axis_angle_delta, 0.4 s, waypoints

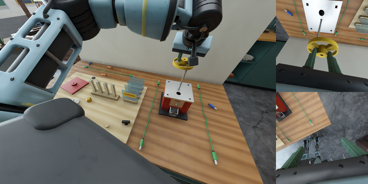R 378 -281 405, -1 1 -100, 0 -100 -1, 110. L 609 88 310, 55 8 -83, -13 99 1, 31. Base. Head 32 45. Camera 154 43 520, 60 37 -71, 53 -85 0

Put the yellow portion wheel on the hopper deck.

right position: 0.0 0.0 0.0
left position: 0.3 -2.2 -0.8; rotation: -0.08 -0.05 -1.00 5.5; gripper: 0.0
base: 0.0 0.0 0.0
